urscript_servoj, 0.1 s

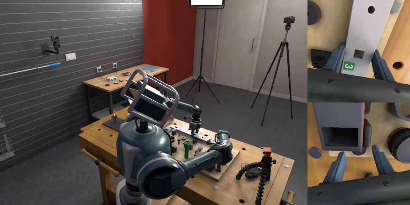R joints 94 -13 -115 52 -71 72 -82, 505 98 70, 0 0 -100, 61 80 0, 50. L joints 96 57 -122 63 -74 68 129, 512 494 44, 0 0 -100, 80 60 0, 50. Torso joints 476. Base. Camera -123 -870 969, 20 89 -40, 97 -23 -1
servoj([1.6407, -0.2196, -2.0099, 0.9146, -1.2307, 1.2637, -1.4257]) # right
rq_move(139) # right
servoj([1.6797, 0.9989, -2.1326, 1.0957, -1.2908, 1.1870, 2.2436]) # left
rq_move(140) # left
set_torso([0.476])
set_base([0.000, 0.000, 0.0000])

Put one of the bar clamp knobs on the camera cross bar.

servoj([1.6327, -0.2227, -2.0133, 0.9086, -1.2343, 1.2586, -1.4302]) # right
rq_move(163) # left
